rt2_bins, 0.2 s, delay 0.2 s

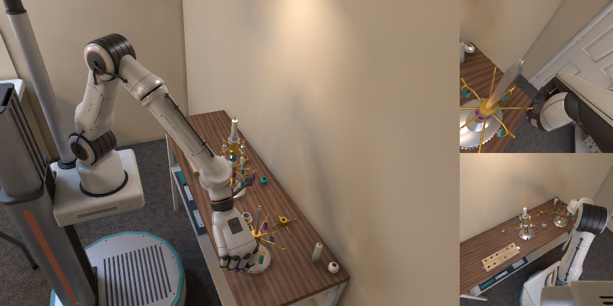R 407 -466 116, -7 -2 -100, 16 -99 0, 0, tips 28 50 177, 30 81 178, 8 57 91, -14 54 84, -30 54 77. Base. Camera 170 -952 945, 30 74 -60, 93 -36 3

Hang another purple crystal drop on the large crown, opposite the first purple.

0 132 131 125 128 128 128 255 128 128 128 128 128 128 128 128 128 128 128 128 128 128 128 128 128 128
